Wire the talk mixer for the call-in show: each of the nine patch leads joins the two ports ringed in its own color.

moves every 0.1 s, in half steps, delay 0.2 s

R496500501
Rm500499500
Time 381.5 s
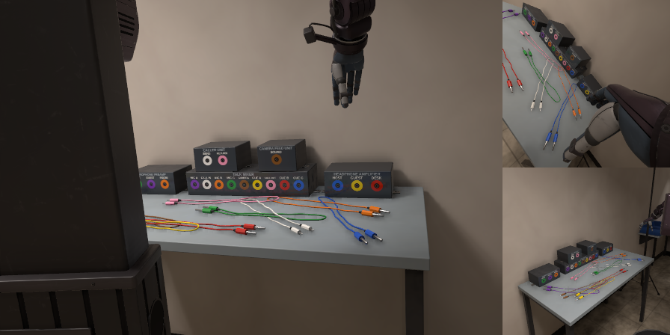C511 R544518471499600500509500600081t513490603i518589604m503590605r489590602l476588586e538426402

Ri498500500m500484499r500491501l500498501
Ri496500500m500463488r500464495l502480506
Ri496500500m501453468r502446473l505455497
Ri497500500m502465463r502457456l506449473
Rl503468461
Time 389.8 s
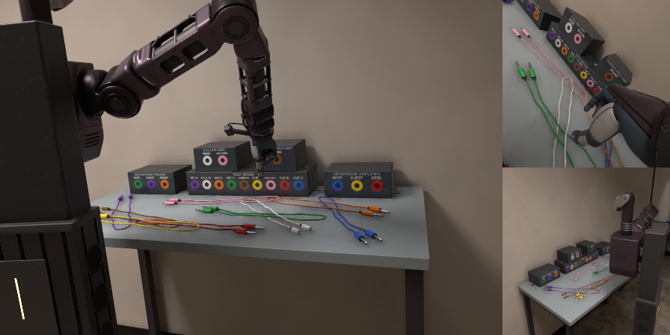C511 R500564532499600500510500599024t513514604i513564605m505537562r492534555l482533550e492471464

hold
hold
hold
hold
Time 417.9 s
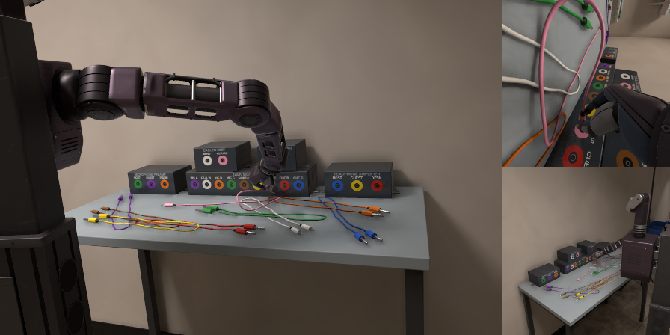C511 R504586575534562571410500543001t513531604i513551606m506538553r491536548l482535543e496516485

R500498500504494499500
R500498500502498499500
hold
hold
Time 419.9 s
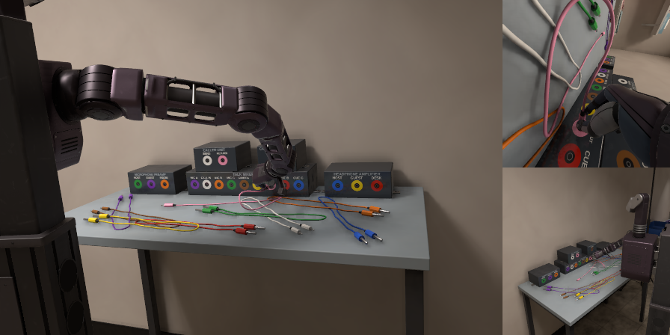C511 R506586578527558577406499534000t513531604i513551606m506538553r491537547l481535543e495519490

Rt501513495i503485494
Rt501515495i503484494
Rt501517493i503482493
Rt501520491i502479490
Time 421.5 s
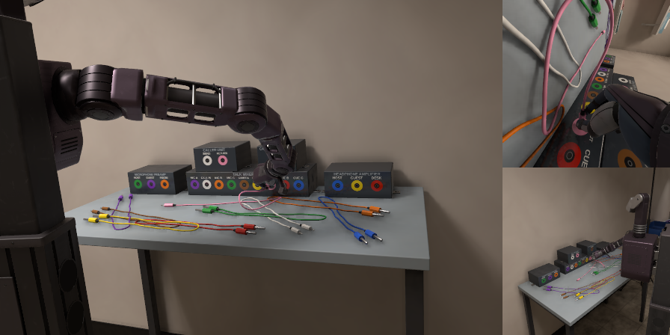C511 R506586579527558577406499534000t514532604i513550606m506538552r491537547l481535543e494519491

R503500508
R504498512
R506498515500498500500
R508498517
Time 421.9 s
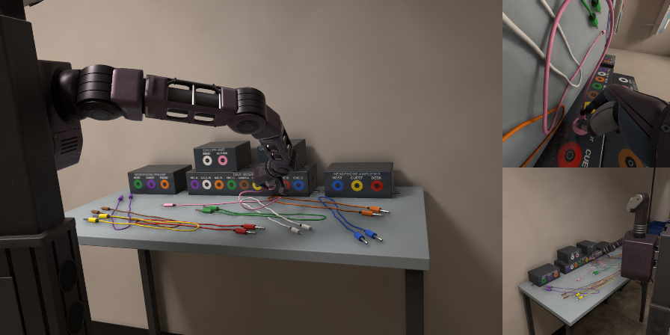C511 R506586580527558577406499534000t514532604i513550606m506538552r491537547l481535543e494519492

R506500515
hold
hold
hold
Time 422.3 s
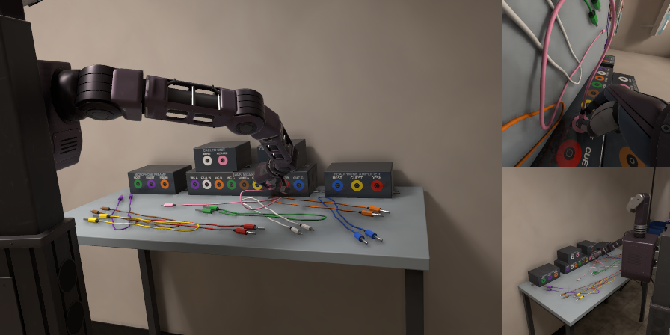C511 R507586581526558577405499533000t515532604i513550606m506538552r491537547l481535543e493520494

hold
Rt500513495i503485494
R502500506t500502499i501497499
R500500503t500498500i500502500
R497500500t500496500i499503500
R495498494t499492500i499507500m500500501r500499501l500500501
R493492488t498489500i499508499m500500502r500500503
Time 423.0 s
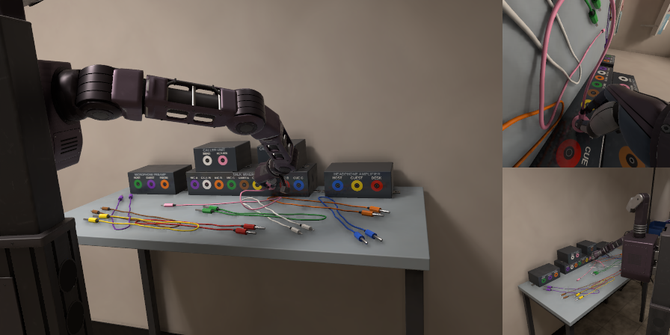C511 R507586581526558577406499533003t515530604i513553606m506538552r491537547l481535543e493520493

R489480476500498500500t498492501i499504500m500499507r500499504l500499503
R486470468500496500500i500501500m500499507r500497504l501498505
R475468464500488500500t499499500m500499506r500498505
R465472464498480501500m500500502l501500503
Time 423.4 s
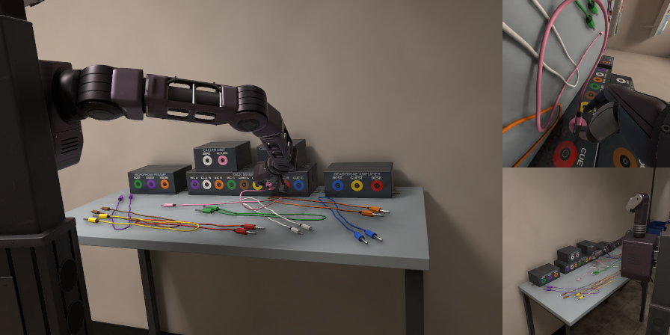C511 R505582577526558578405499532015t513520605i512559605m506537558r492535551l481534546e495516488

R456484471497472500500m500500502l500500501
R449492478497466500500r500500502l500500501
R446498481497462500500l500500501
R448498477497462500500
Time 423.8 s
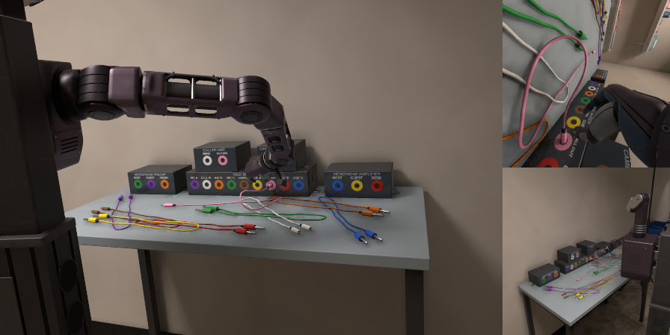C511 R497579571512559580401500515015t513520604i513559605m506536561r492534555l482533549e497513483

R450498467497462500500l501500501e501492504
R454498459499462498500
R456498455500460500500
R457498452497460500500
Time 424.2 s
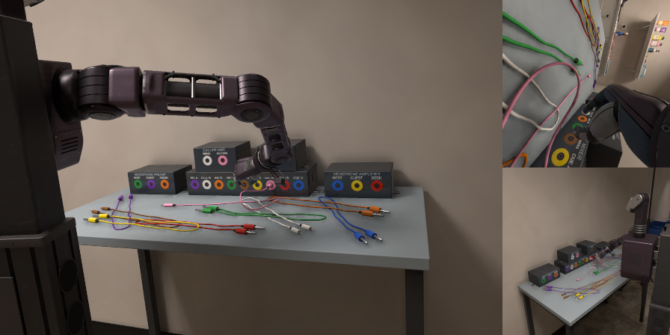C511 R486578565490560580401500488015t513520604i513559605m506536562r492534556l482533550e497512483

R457498452497460500500
R456498455497462500500
R456498455497462500500
R455498456497462500500
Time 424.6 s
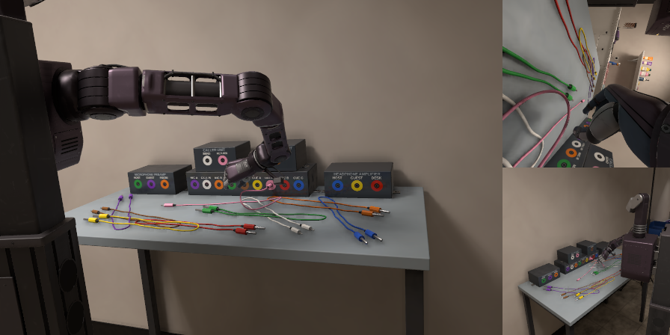C511 R477578555469561573408500461015t513520604i513559605m506536562r492534556l482533550e497511482

R453498458499460498500
R454500459499460498500
R456498461499462498500
R458498464499466498500
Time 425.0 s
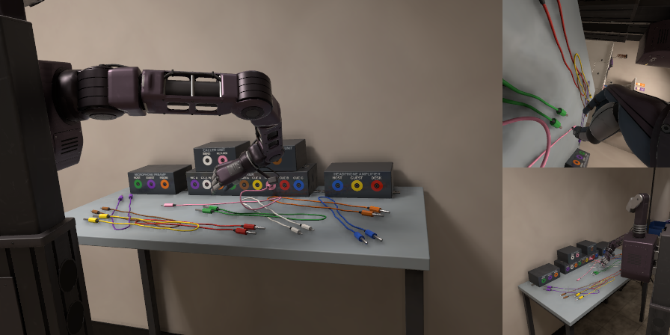C511 R467578545451562561422501437015t513520604i513559605m506536562r492534556l482533550e497511482

R467498472499474498500
R477500482497482500500
R488500491
R496500498500498500500
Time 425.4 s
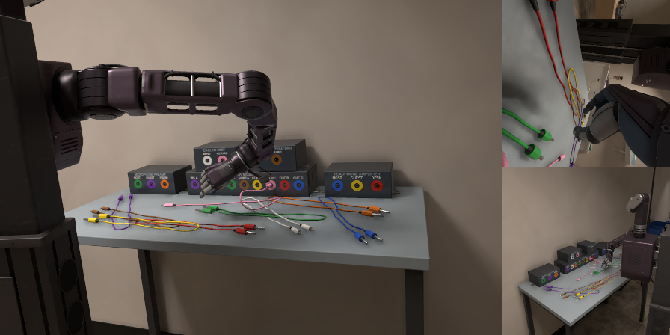C511 R460578539440563549437500423015t513520604i513559605m506536562r492534556l482533550e497511483

hold
hold
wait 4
B505499500
B517497500
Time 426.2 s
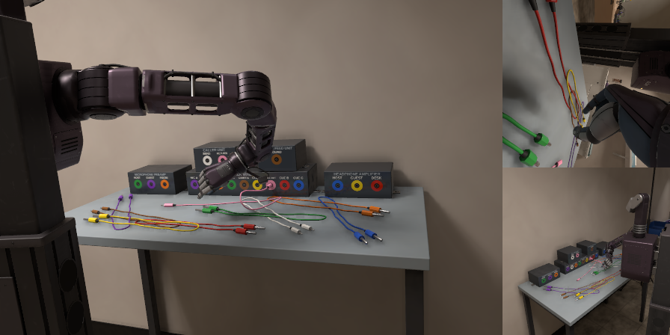C511 R460578539440563550437500423015t513520604i513559605m506536562r492534556l482533550e497511483

R498500504 B531494499
B539493499
B537493499
B525495500
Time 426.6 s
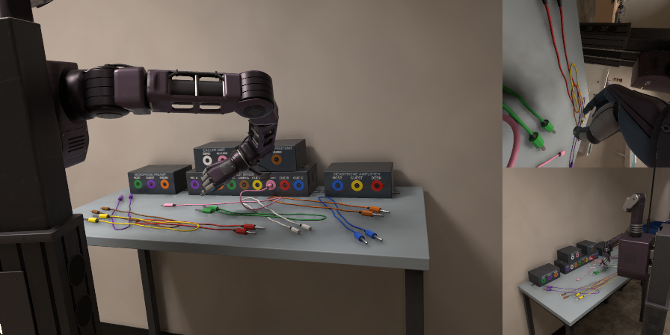C511 R463578550440563550436500423015t513520604i513559605m506536562r492534556l482533550e500511494

hold
hold
hold
hold
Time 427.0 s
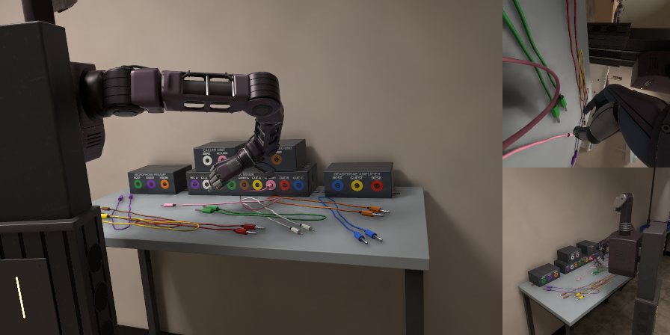C511 R465578556440563550436500423015t513520604i513559605m506536562r492534556l482533550e502510499

hold
hold
hold
hold
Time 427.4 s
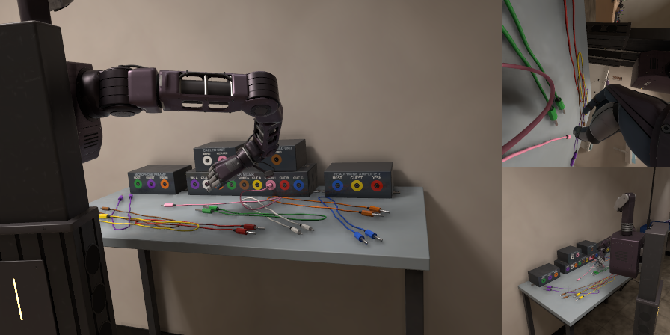C511 R465578556440563550436500423015t513520604i513559605m506536562r492534556l482533550e502511500

R493510508500498500500
R488524517
R479540528500496500500
R477546532499494498500
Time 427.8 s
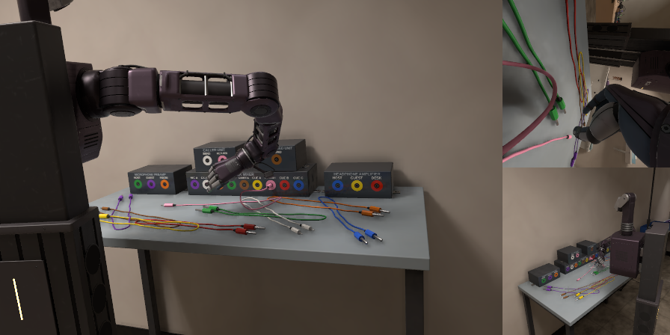C511 R464580557439563549437500422015t513520604i513559605m506536562r492534556l482533550e502512502

R477546530499494498500
R484540522
R491532512
R497524502500500500500
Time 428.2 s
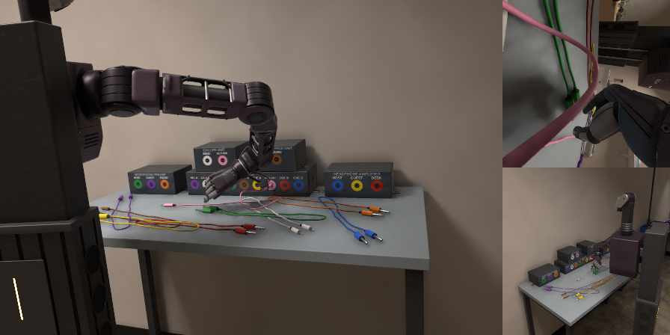C511 R460589563438563547440500420015t513520604i513559605m506536562r492534556l482533550e498518512

R500516503
R504510505
R510504513
R513500520
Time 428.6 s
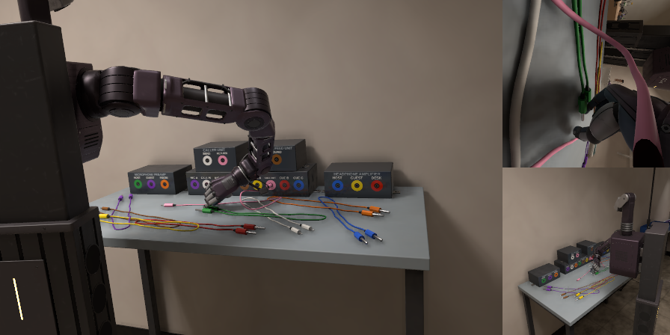C511 R460594564438563546440500420015t513520604i513559605m506536562r492534556l482533550e497520515

R514496522
R512490519
R509478506500504500500
R506466488500510500500
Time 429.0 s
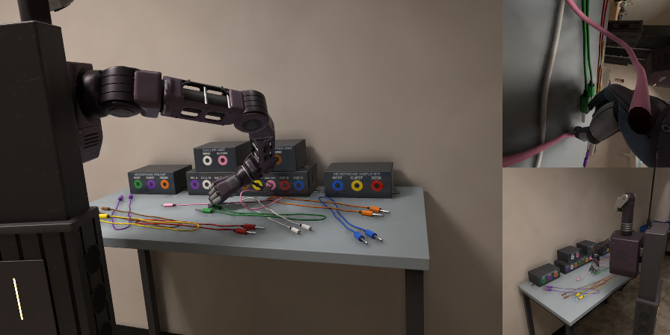C511 R463593568438563546440500420015t513520604i513559605m506536562r492534556l482533550e495521518

R508456467502520499500
R511452454502528499500
R511458454500526500500
R508470464500520500500
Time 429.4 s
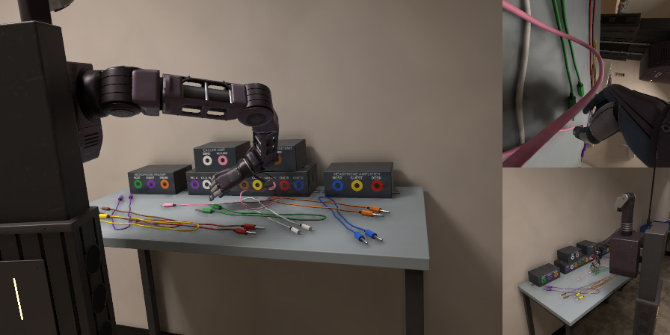C511 R466585563445563554430500428015t513520604i513559605m506536562r492534556l482533550e500515506

R504484482500512500500
hold
hold
hold
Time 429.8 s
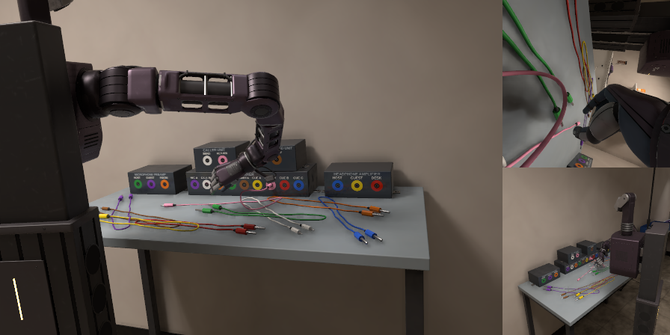C511 R467581559450563560423500436015t513520604i513559605m506536562r492534556l482533550e502511497

R497498500
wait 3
R497510502500498500500
R495522506500496500500
R493536510500492500500
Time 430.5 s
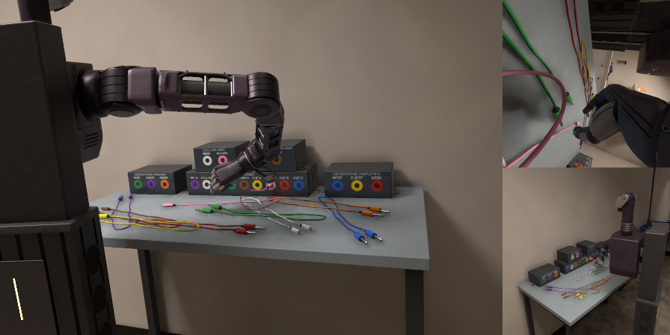C511 R467581559450563559424500436015t513520604i513559605m506536562r492534556l482533550e502512498

R493546510500492500500
R493544508500494500500
R495536504500496500500
R496522501
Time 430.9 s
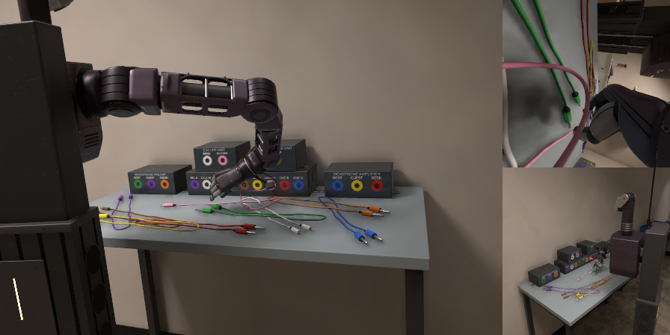C511 R466589561447563557427500432015t513520604i513559605m506536562r492534556l482533550e500516505

R497512500
hold
R500502500
hold
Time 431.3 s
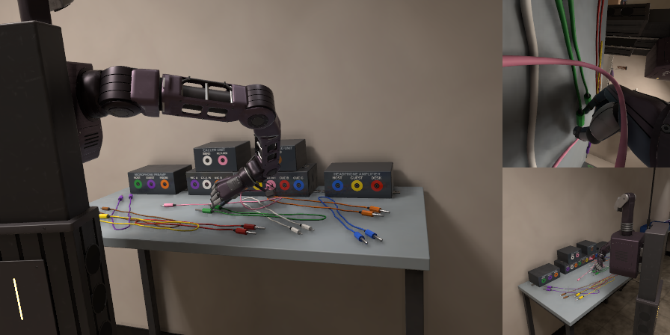C511 R466593561446563556428500431015t513520604i513559605m506536562r492534556l482533550e500518507

Rt500511500i501489500
R497498500t500505499i500494499r500500499
Rt500503500i500495500
Rt500503500i500496500
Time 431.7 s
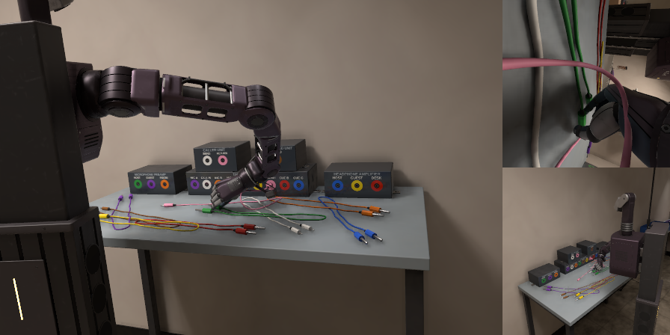C511 R466594561446563556428500431006t513526604i513552606m506536562r492534556l482533550e500518507

Rt500502500
Rt500504500
Rt501507498i502491497
Rt501516495i503483493m500500498r500500498l500500498
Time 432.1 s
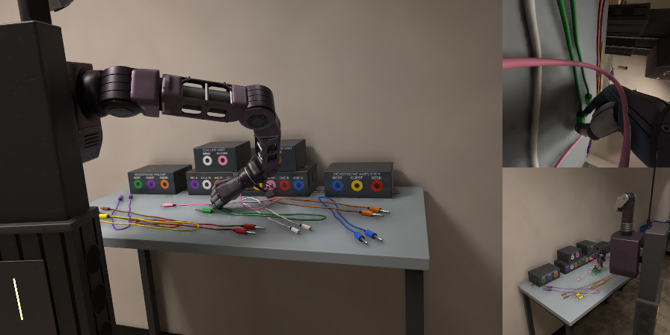C511 R466593561446563556428500431005t513526605i513551606m506536562r492534555l482533550e500518507

Rt502522490i504477488m500500497
Rt502522490i504478489r500500497
R497498500t502517494i503484494m500500497l501500498
R497492500t502511497i501490497m500500497r500500498
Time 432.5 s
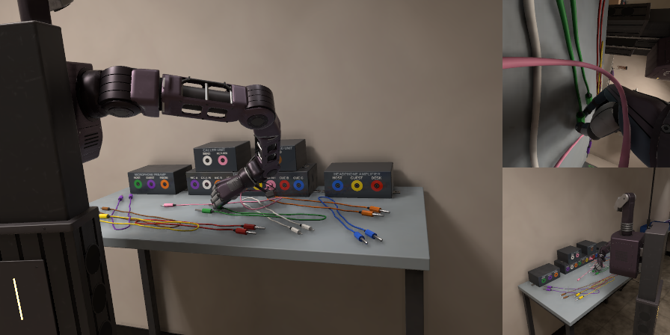C511 R466593561446563556428500431002t512527604i514548605m506536559r492534553l482533548e500518507

R499482498r500500498l501500498
R499468498i499488496m500500497r500500498l500500498
R497462500r500500498
R498464501
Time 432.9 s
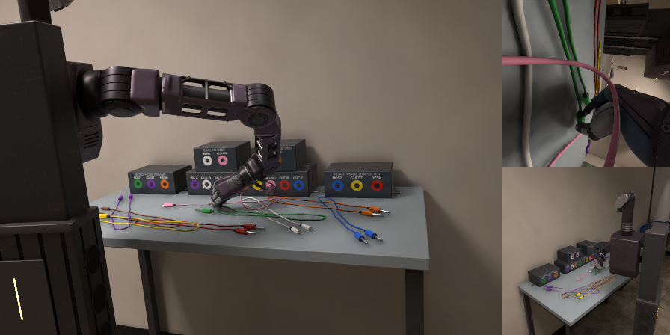C511 R466590561446563556428500431003t513527604i514549606m506536556r492533551l483533546e500517505

R498476501i502489496m500501498r500501498l500501498
hold
hold
hold
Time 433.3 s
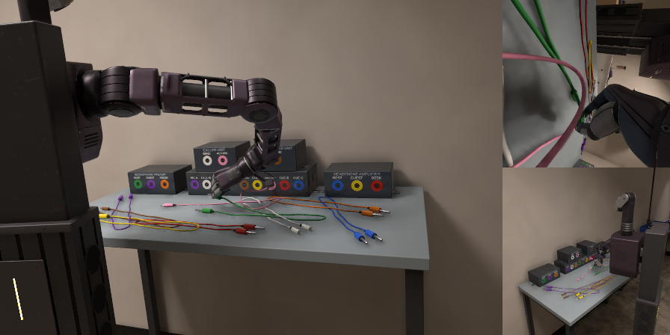C511 R466585561446563556428500431004t513527604i513549606m506537553r492534548l482534544e501514503

R498496501500504500500r500501499l500501499
R498494504500510500500
R499488508500520500500
R498486514500530500500
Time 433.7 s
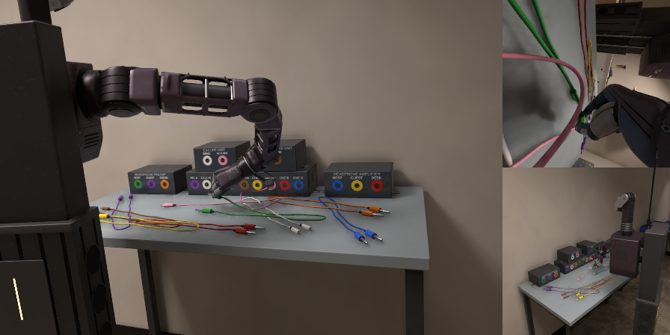C511 R466585562448563558426500433004t513527604i513549606m506538553r492535547l482535543e501514502

R498482517500536500500
R499482518500536500500
R499482518500536500500
R498484521500538500500
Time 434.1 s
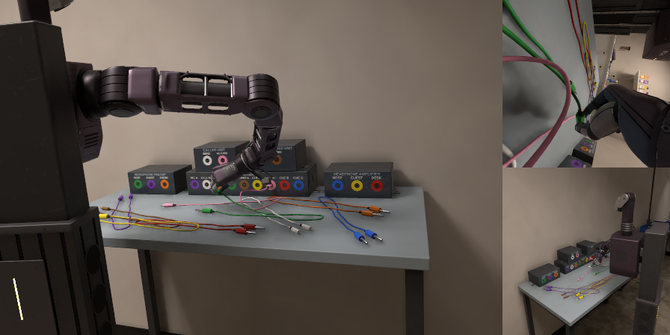C511 R466582565463563568412500452004t513527604i513549606m506538553r492535547l482535543e502512496

R498488521497538500500
R498492524497538500500
R498496527500536500500
R498498527502536499500
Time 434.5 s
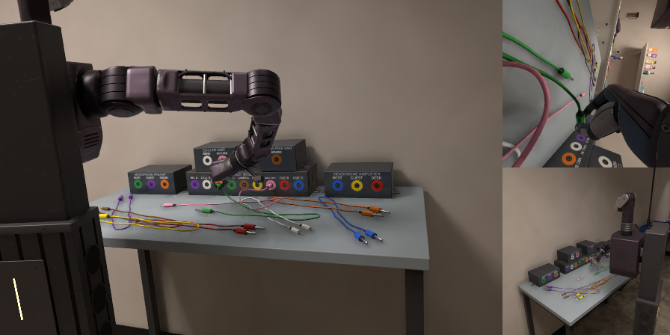C511 R467579570482564575403500477004t513527604i513549606m506538553r492535547l482535543e503510492

R499500526500538500500
R499500526500538500500
R499502528500538500500
R498502527500536500500
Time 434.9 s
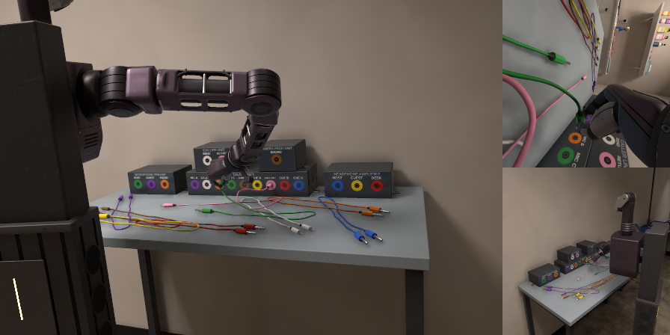C511 R468579576502564577400500504004t513527604i513549606m506538553r492535547l482535543e503510492

R500502523500528500500
R499504516500520500500
R496504515500516500500
R498506514500516500500
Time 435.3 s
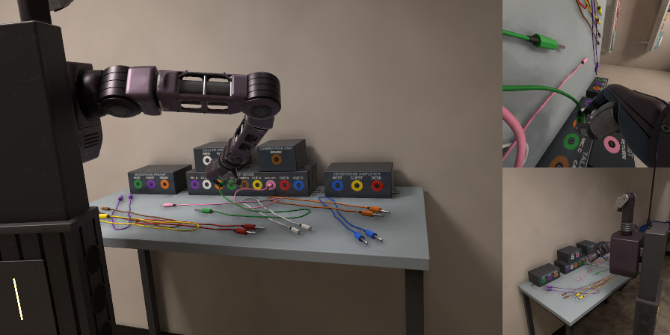C511 R468580580518564574403499524004t513527604i513549606m506538553r492535547l482535543e503512493

R503512518500516500500
R504520519500512500500
R502518516t503512496r499501499
R500514510500502500500
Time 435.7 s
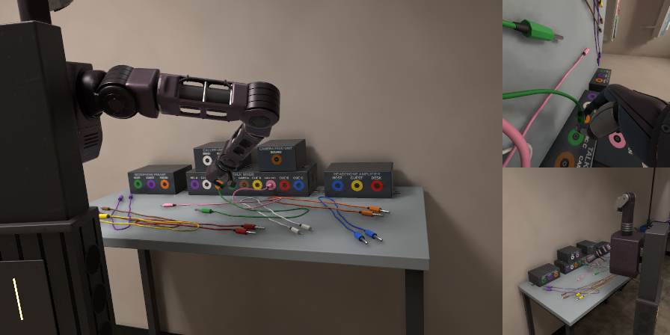C511 R469583583525565572406499534004t513527604i513549606m506538553r492535547l482535543e502518493

R499506506
hold
hold
hold
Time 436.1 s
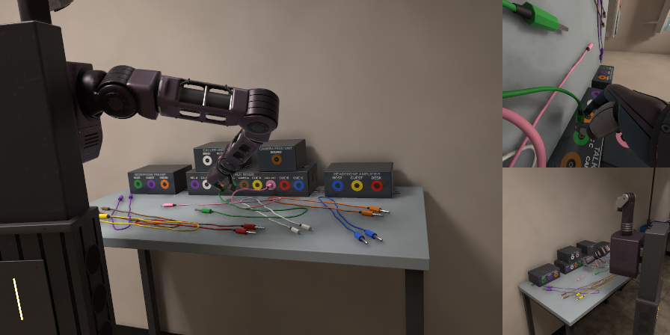C511 R469585585526565572406499535004t515527604i513549606m506538553r491536547l482535542e501520494

hold
R501500502502498499500t500512496
R502500506502496499500
R502500509502496499500
R501498512502496499500
R504500512
